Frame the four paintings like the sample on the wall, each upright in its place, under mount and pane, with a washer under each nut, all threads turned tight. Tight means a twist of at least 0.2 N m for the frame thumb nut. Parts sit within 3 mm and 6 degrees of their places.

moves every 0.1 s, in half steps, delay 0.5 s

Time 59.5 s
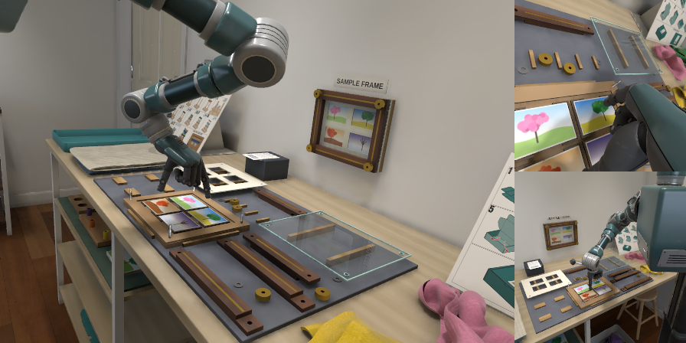C516 R464577466500600500599500487072t515488623i515606623m506543575r490540566l478539560e500494433

R514498613500500500500t501510485i501490488
R514498613t500508489i500497493
R514500613t500505494i500499499e463510557
R516500612t499500500i500497499e459506559
R514498613t500505501i501492498m500500497r500500498l501500498e454508562
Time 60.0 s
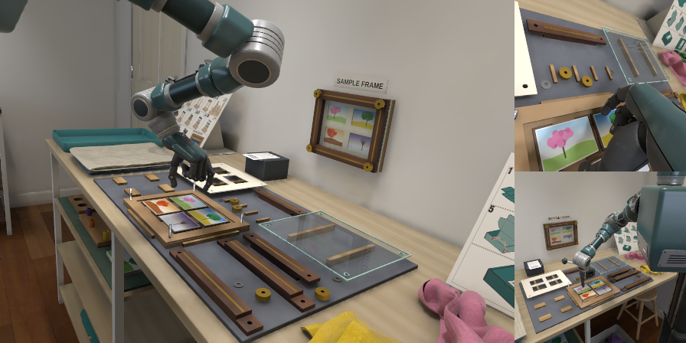C516 R466578480500600500599500487044t515505622i515585620m506543575r490540566l478539560e498495439

R514498613t501502499i500500501m500500499r500500501l501500500e447508561
R516498612t501501498i500503501r500500501e440506564
R515498610m500500501l500500501e430504567
R513502602m500500501e423502567
R508512574
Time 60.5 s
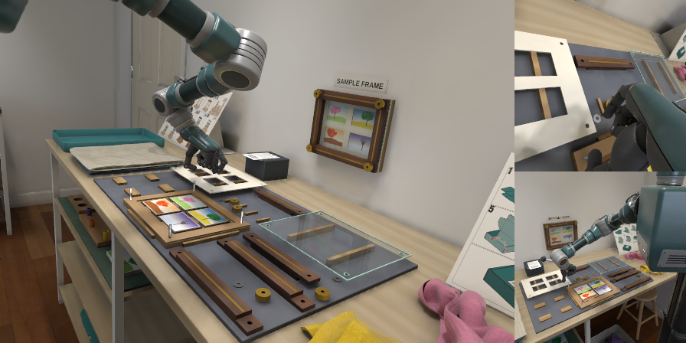C516 R470578510500600499599500486028t515517607i516575608m506543575r490540566l478539560e489498452

R505520539
R502516510
R500506500
hold
hold
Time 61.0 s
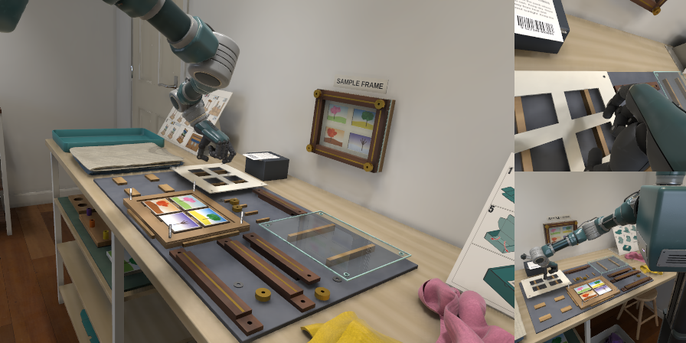C516 R475579539500600499599500486026t516518606i517576608m506543574r490540566l479539560e473500469

R498512496
R501526493
R502538490
R502542490
R499538494
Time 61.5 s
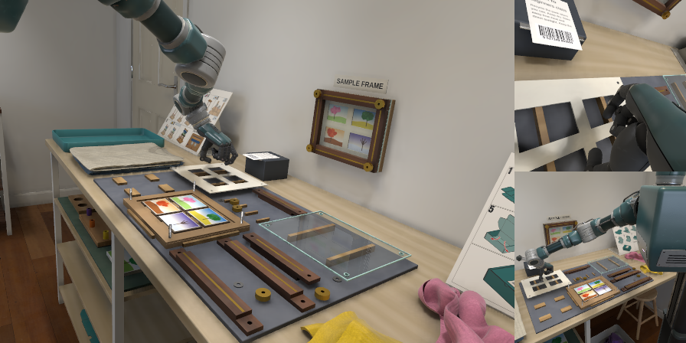C516 R476582544500600500599500487026t516518606i517576608m506543574r490540566l479539560e467501473

R498526496
R498512496
hold
hold
hold
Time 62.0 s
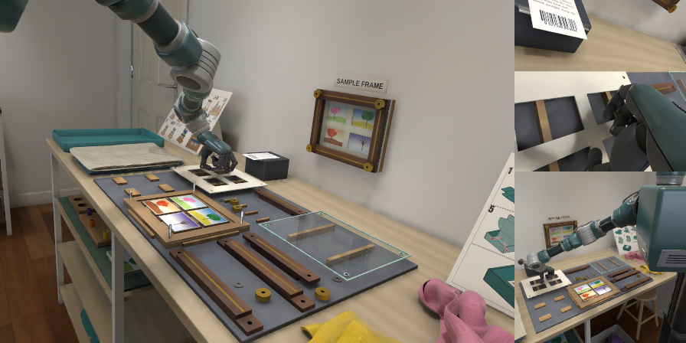C516 R476589543500600500599500487026t516518606i517576608m506543574r490540566l479539560e463504473

hold
hold
hold
R496496497
hold
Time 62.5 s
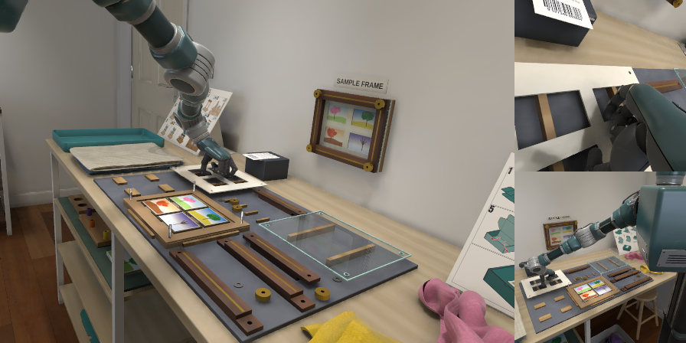C516 R477593543500600500599500487026t516518606i517576608m506543574r490540566l479539560e461505473

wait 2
Rt500505500i500495500
hold
Ri500495500
Rt500498500i500499500
Rt500499500i500498499m500500499r500500499l500500499
Rt500501499i500497498m500500497r500500497l500500497
Rt500501499i500498499
Rt500503499i500497499m500500497r500500497l501500497
Ri500497500m500500497r500500497l501501498
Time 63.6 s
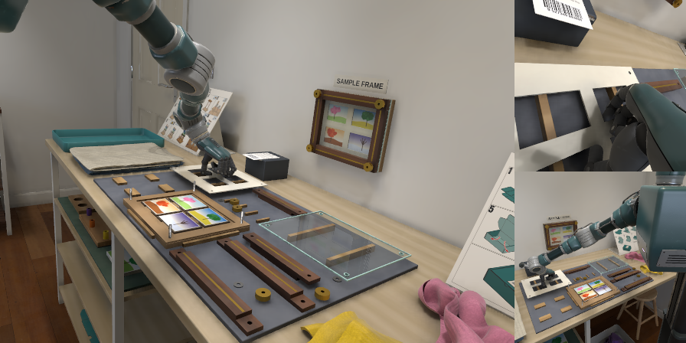C516 R476593543500600500599500487021t516521607i517571608m506543574r490540566l479539560e461505473

Rm500500497r500500497l500501498
Rm500500497l500501498
Ri500496499r500501498
R499488498m500501498
R499470498
R499450498
R498436496
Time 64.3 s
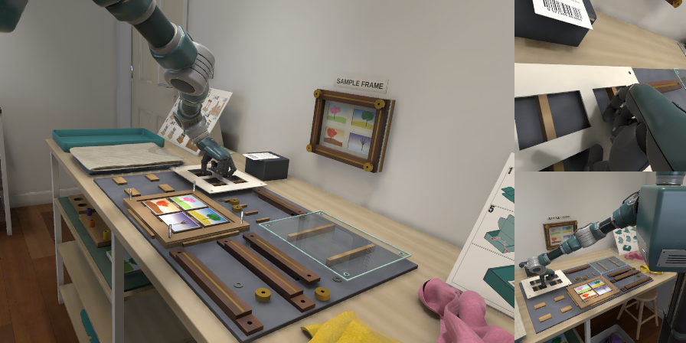C516 R476593543500600500599500487019t516522606i517570607m506543569r490540561l479540555e461505473

R498434496t500502499r499501499l500500499
R499442498m500500499
R499460498i501496499e515480504
hold
Rm500500501r500500501l500500501
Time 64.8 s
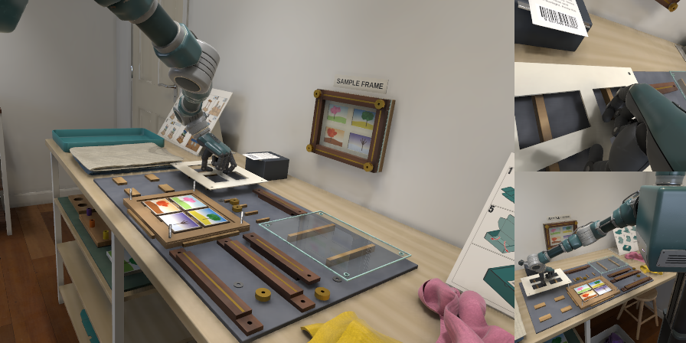C516 R476588543500600500599500487019t516522606i517570607m506544566r491541559l479541554e464504472

R498498496
Rm500499502
hold
R496498486
R493498470
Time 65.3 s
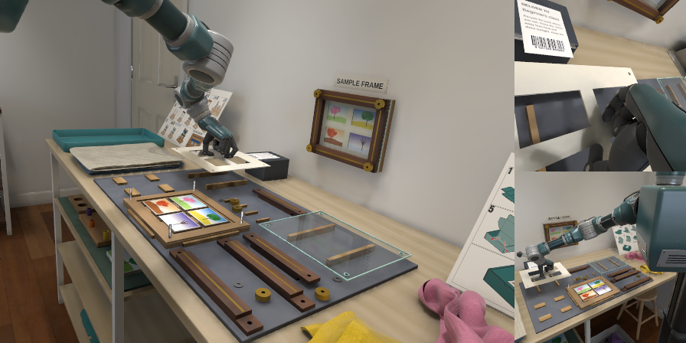C516 R477576543500600500599500486019t517523606i517570608m506544565r490542559l478541553e471498471

R490498447497500499500
R487498426
R484498410497500499500
R483498404e550496452
R483498399e548492451
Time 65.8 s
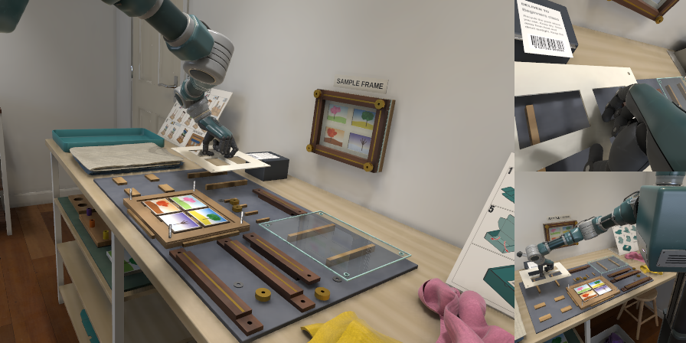C516 R476576543500600500599500487019t517523606i517570608m506544567r490542559l478541554e472499471

R483500395e545492450
R482500391
R481500390
R481500390
R481500390
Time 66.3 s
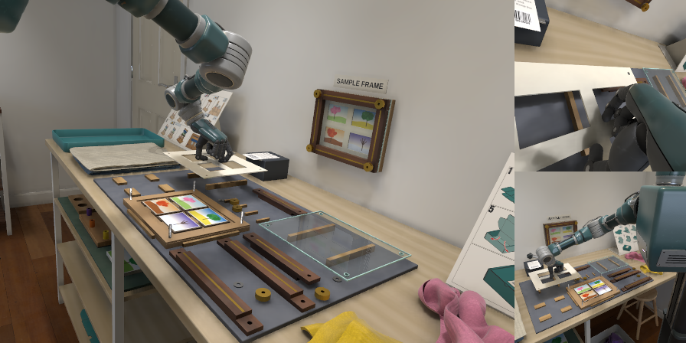C516 R473576524501600499599499487019t517523606i517570608m506543567r490542560l478541554e483499460

R482500391497500499500
R482500391e524484462
R482504393
R484508401
R486518425
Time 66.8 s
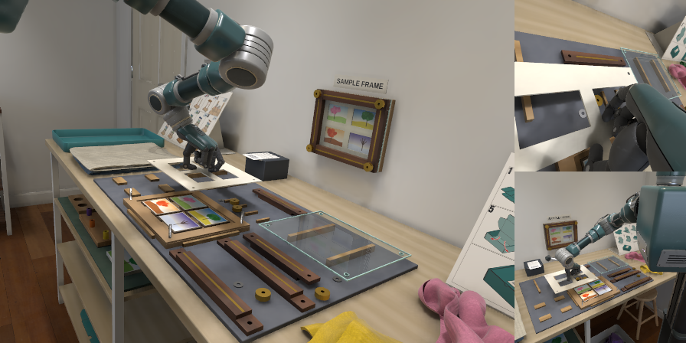C516 R469576497501600499599499487019t517523606i517570608m506543567r490542560l478541554e494497446

R492528460
R497528488
R497516499
hold
hold
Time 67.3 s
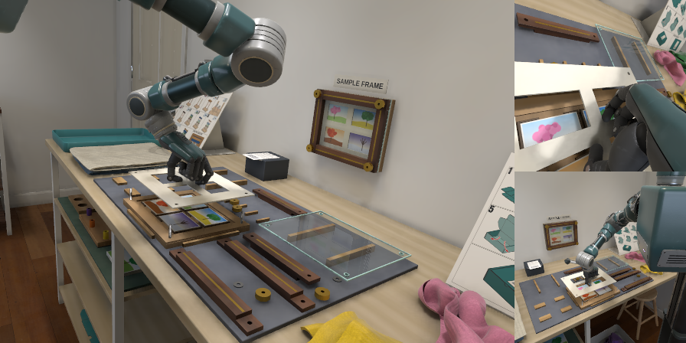C516 R465577470501600498599499487019t517523606i517570608m506543567r490542560l478541554e500494435

hold
Rl501499500
hold
Rl501499500
Rl501499500
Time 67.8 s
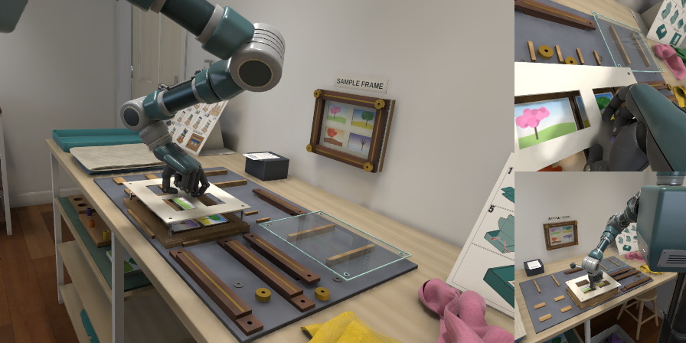C516 R464582465501600498599499487019t517523606i517570608m506543567r490542560l478541554e499496434

Rl501499500
Rl501499500
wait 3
R499502498
R499506498500502500500
R497508499
R498510501
R498510501
R499510498
R496510497
R498510496
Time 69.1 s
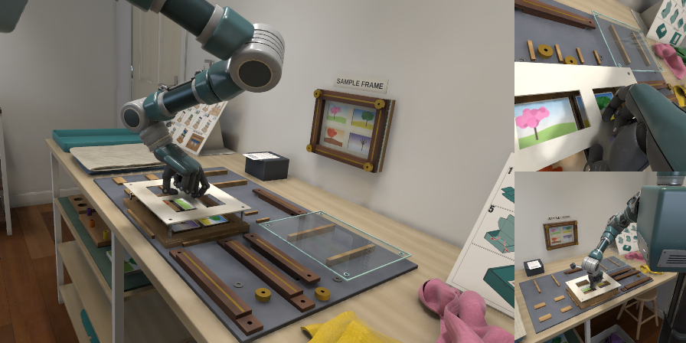C516 R464582465501600498599499486019t517523606i517570608m506543567r490542560l479538554e499497434

R499510498
R499510498
R497510499
R497510499
R499510498
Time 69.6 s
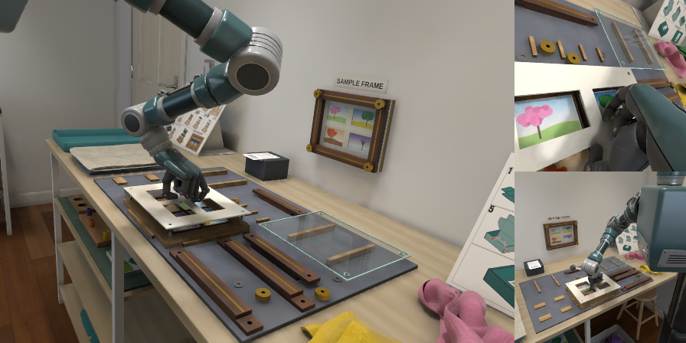C516 R464585465501600498599499486019t517523606i517570608m506543567r490542560l479538554e498498434

R499510498
R496510497503500501500
R496508497
R499506498500500500500
hold
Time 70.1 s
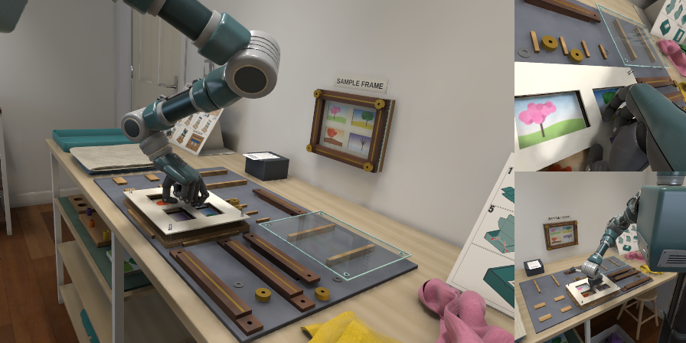C516 R464588465501600498599499486019t517523606i517570608m506543567r490542560l479538554e497500434

hold
hold
Rt500501499i500498499
Rt499500500i500499500
Rt500499500i500501500
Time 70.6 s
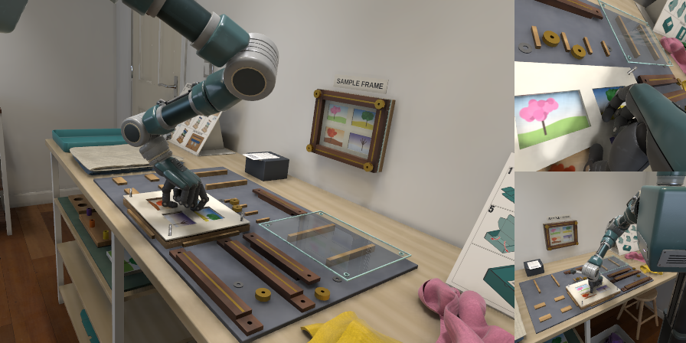C516 R464591465500600498599499486019t517523606i517570608m506543567r490542560l479538554e497501434

Rt500498500i500502500
Rt500497500i500503500
Rt500497500i500503500
Rt498495500i499505500m500500503r500500502l500500502
Rm500500505r500500503
Rt500498500m500500505r500500503l500501504
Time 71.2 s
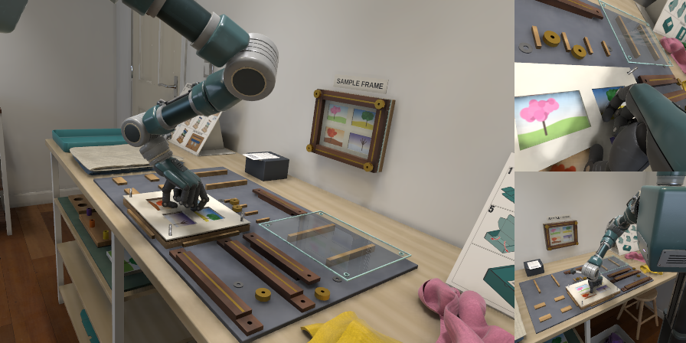C516 R464591465500600498599499486019t516522607i517570608m506543567r490542560l479538554e497501434

Rt501500500
Rm500500502r500500502l500500503
Rl500500502
R497498499r500500502
R496496497r500499501
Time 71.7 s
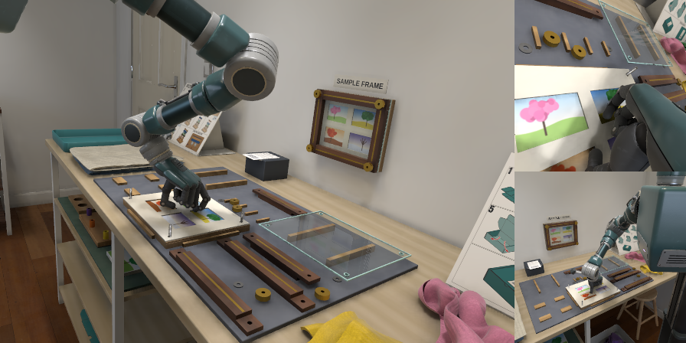C516 R464591465500600498599499486028t515517607i516576608m506543570r490542561l479538556e497501434

R496488497r500499501
R499476498
R499458498r500499501e512474503
R499442498
R499440498
R496452497
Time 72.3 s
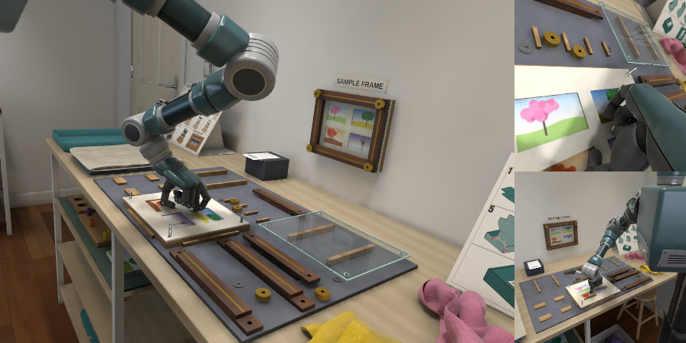C516 R464590465500600498599499486028t516517607i516577608m506543574r490541565l479539560e497501434

R496470497
hold
R500496500
hold
hold
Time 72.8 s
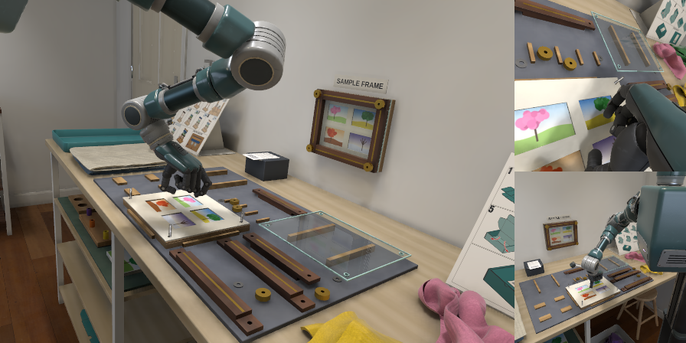C516 R464580465500600498599499486028t516517607i516577608m506543574r490540566l479539560e500495434

hold
Rt502502503i504494504m499495502
Rt504519502i505493504m500499507
Rt504527500i504492503m499504511
Rt503532494i501496503m499505511
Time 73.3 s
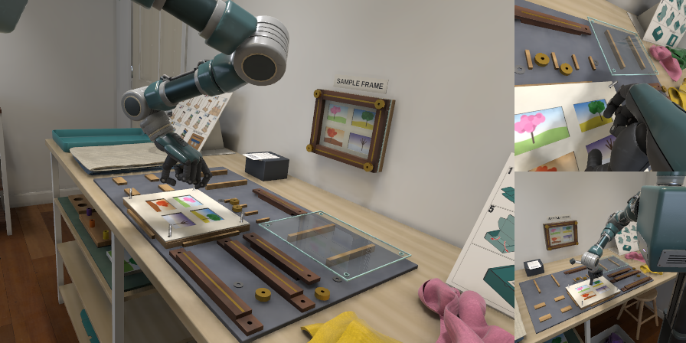C516 R464576465500600498599499486028t516517607i516577608m506543574r490540566l479539560e501493433

Rt503531490i500499503m499506511
Rt504528487i500501503m500507511
Rt503520488i500503503m500508510
Rt502511495i500503503m500509510
Rt500505502i499504503m500510509
Rt499502506i500504503m500511509
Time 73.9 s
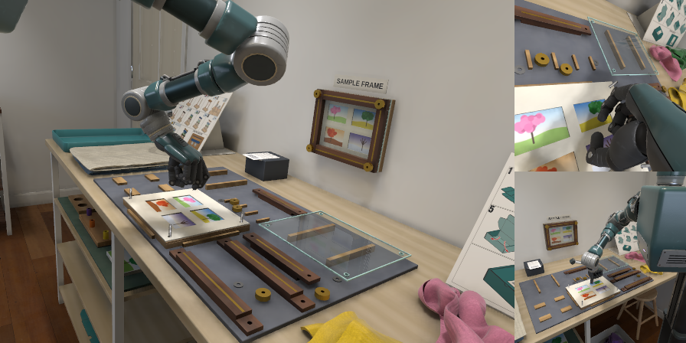C516 R464576465500600498599499486000t520542608i521569613m505545585r490540566l479539560e501493433

Rt499500506i500504503m500512508
Rt499499505i500504503m500513507
R499496498t500499504i500505502m499514506
R505484497500494500500t500499503i500505502m500510505
R514474496501484502500t500499503i500505502m500507505
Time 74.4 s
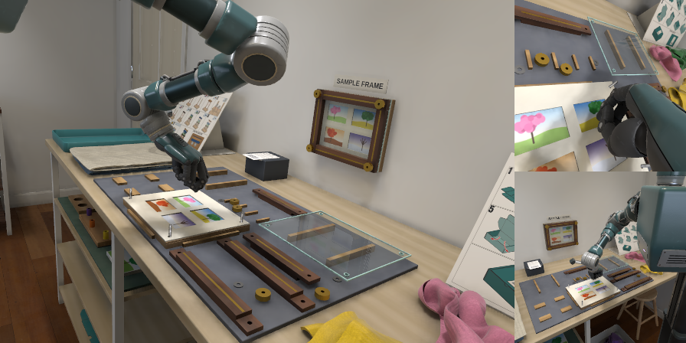C516 R464576465500600498599499486000t524572596i521573618m505557601r490540566l479539560e501493433

R533476495502464508500i500505502m500505504
R550484494501446515500i500505502m500505504
R562490495499438521500i500506501m500505504
R562492495498436519500i500506501m500504504
R561492498497436517500i500506501m500505503
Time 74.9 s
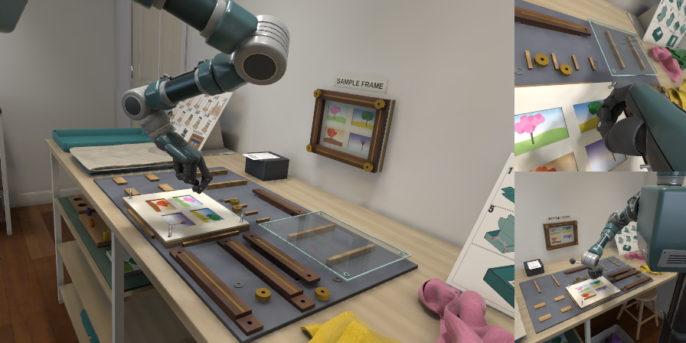C516 R464575465500600498599499487000t523571604i521581622m504577613r490540566l479539560e501492433

R559492499494436516500i500505500m500505503
R559492499493436512500i500502500m500505503
R556494498493438508500m500505503
R556496498492438506500m499505502
R555498500491438504500
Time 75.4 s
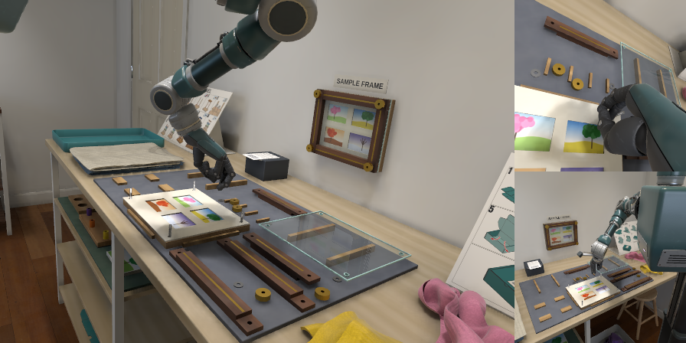C516 R477571464489599495594512531002t522571606i521590625m505585620r490540566l479539560e510471420

R555498498488436503500
R553500499487438500500
R548500499488442499500
R545502496490444498500
R542502495490448498500
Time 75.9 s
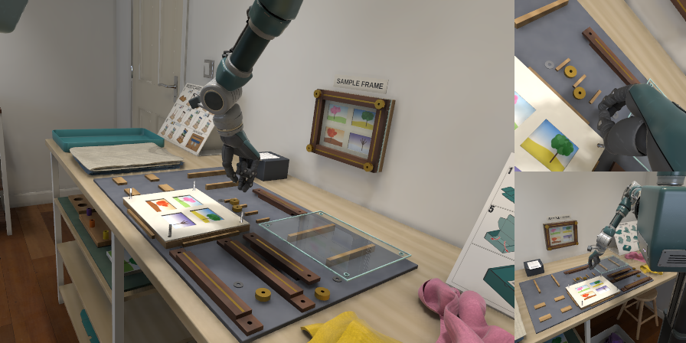C516 R492570463486597480562525574008t522570606i521594626m504593625r490540566l479539560e511453411

R539504497492452497500
R536504496492454497500
R535504494493454499500
R535504494494454501500
R535504494495452503500
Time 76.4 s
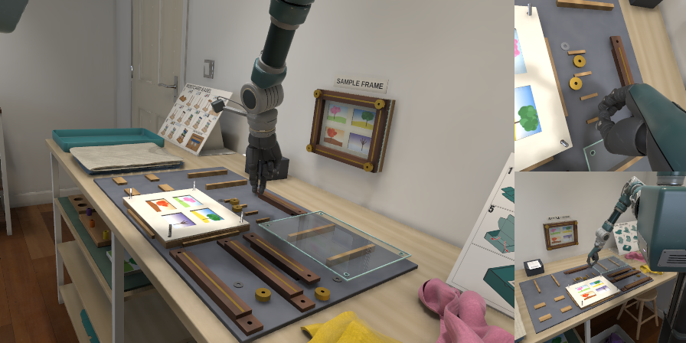C516 R506570463499594465517535592009t522570606i521594626m504595625r490540566l479539560e510447412

R539506495495448504500
R540508496496448506500
R530514499498458505500
R519514498497472504500
R507510497498486501500
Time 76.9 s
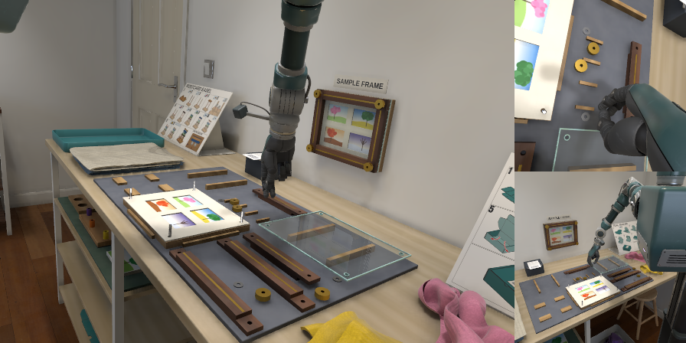C516 R517571462516591461479541589009t522570606i521594626m504595625r490540566l479539560e510449414

hold
R497498499
R497498499500500500500
R497498499
hold
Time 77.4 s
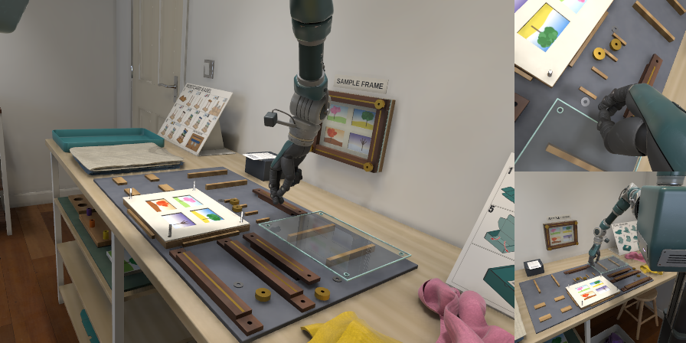C516 R527574461525591466447542573009t522570606i521594626m504595625r490540566l479539560e511456414

R496502495
R489512485
R480524476
R476532474499498498500
R481536478496498497500
R488534488493498494500
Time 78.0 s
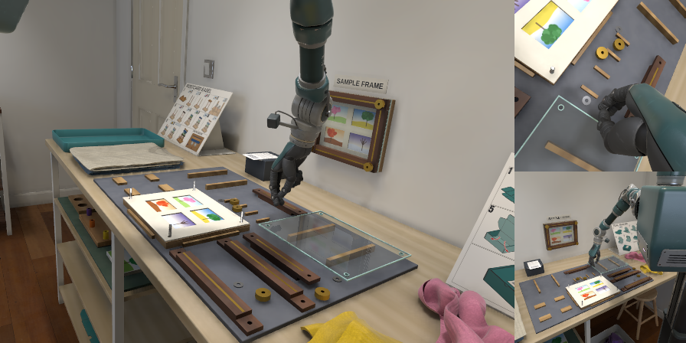C516 R527574461526591466445542572009t522570606i521594626m504595625r490540566l479539560e511457414

R493528494487500491500
R496512500479500483500
R496500500473500480500
R496492502471500476500
R495490503470500474500
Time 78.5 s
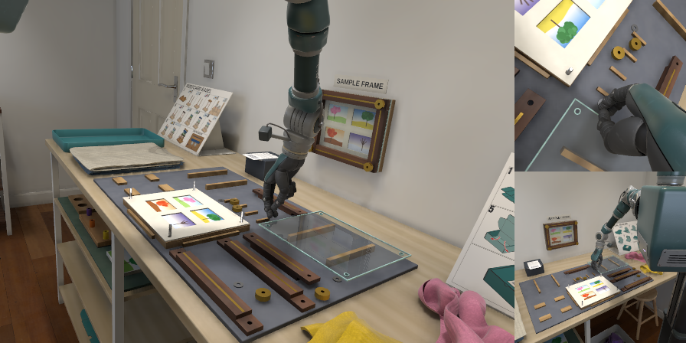C516 R524581456527590465445544571009t522570606i521594626m504595625r490540566l479539560e511459415

R492488506467500473500
R491486509467500473500
R489486510468500475500
R489486510468500475500
R487488510468500475500i501498500
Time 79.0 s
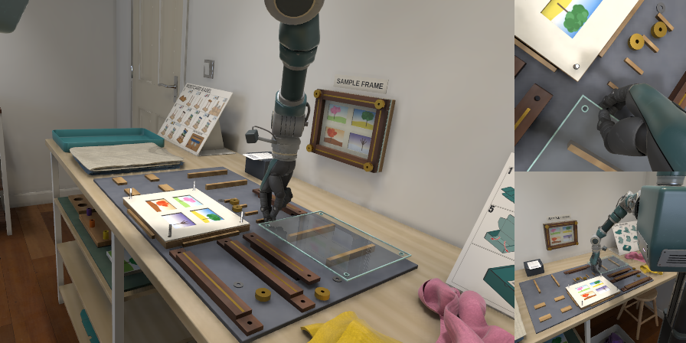C516 R524583456540575448454566559009t522570606i521595625m504595625r490540566l479539560e510467417

R487490510468498475500
R490494507468498475500
R496496497469500477500i500499500
R513500476475500481500i499500500e483526526
R529500458482500484500i498500500
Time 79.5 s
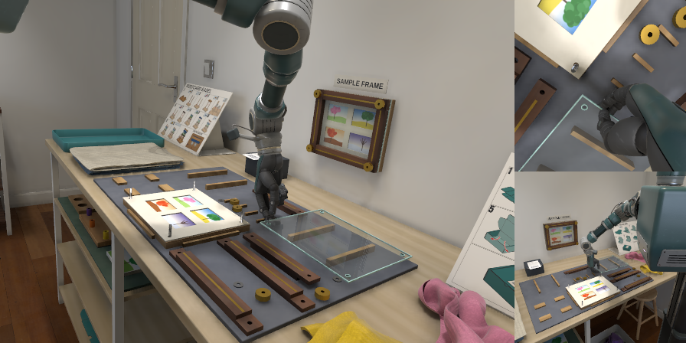C516 R522579458554547430471588538009t522570606i521595625m504595625r490540566l479539560e508479423

R533496453i498501500
R526494461496500497500i498501500
R514494478
Ri501499501
R497498499i503498501
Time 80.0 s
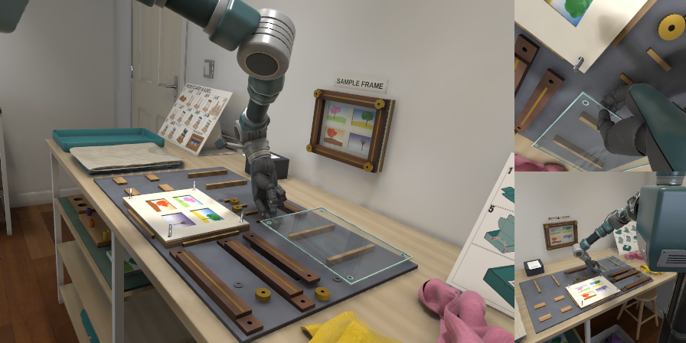C516 R523577457560518422489598514009t522570606i521594625m504595625r490540566l479539560e502490432

Ri504497501
R498498496i504496500
R501498493i502498499
R504498489i499501499
Ri496503498
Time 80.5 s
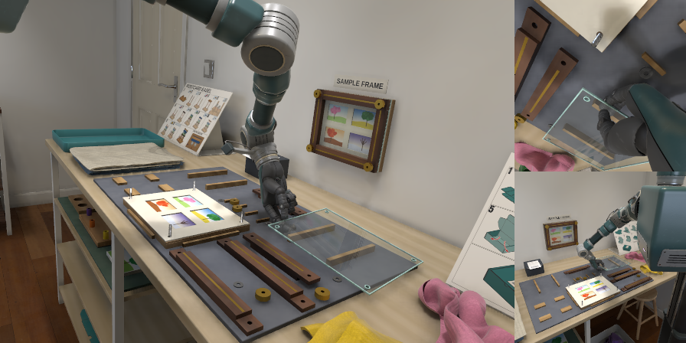C516 R528576450561514422492599511010t522570606i520596626m504595625r490540566l479539560e504488430

Ri494503499
Ri493503499
Ri498500501
Ri503488501m501489500
Ri505481502m500485501
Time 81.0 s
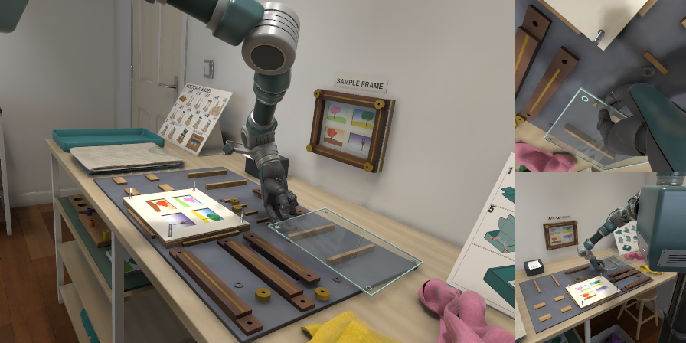C516 R529576449561514422492599511009t522570606i523594625m504595625r490540566l479539560e504488429

Ri503483501
Ri501486501m500493500
Rt499503498i501485500
Rt499505495i501483498
Rt499508492i501484498
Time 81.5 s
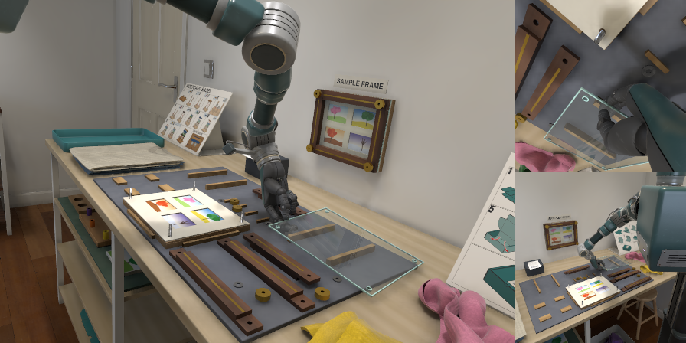C516 R529576449561514422492599511004t522570606i520589625m504590625r490540566l479539560e504488429

Rt499510490
Rt500511490m500495499
Rt501512492i499488499
hold
hold
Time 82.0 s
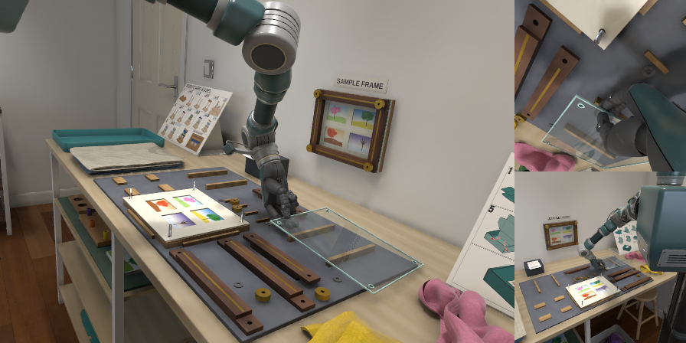C516 R529576449561514422491599511000t522568608i523579627m504582626r490540566l479539560e504488429

R499486498498500496500
R499472498496500497500
R497458499496500495500t502499498
R496454500495500494500t503498498
R497458499495500494500t504498498m500491499
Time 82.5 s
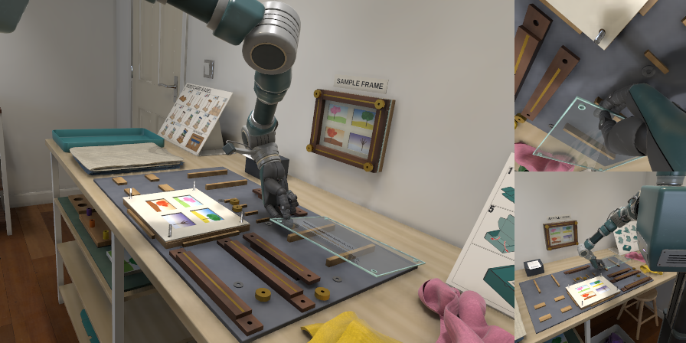C516 R529576449561514422491599511000t521571607i523580627m504584626r490540566l479539560e504488429

R497466499t504503496
R496480497t504507495i499489499m500494499
Rt503509495i499490499m500496499
R496498497497500499500
hold
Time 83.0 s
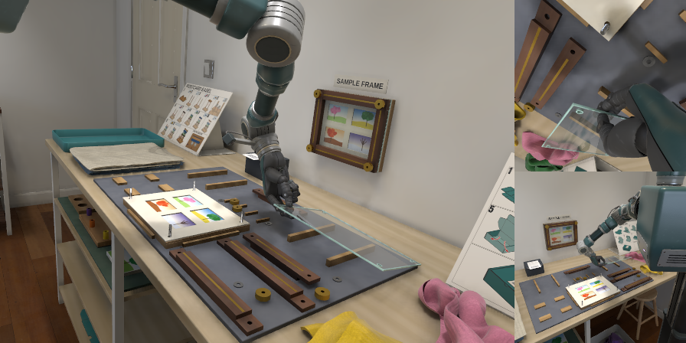C516 R529568449561510421494599509001t521565609i523578627m504584626r490540566l479539560e506484428

R497498499499500498500
R497498499500500496500
R487496502501502493500
R472494507499506489500
R454492515499508485500
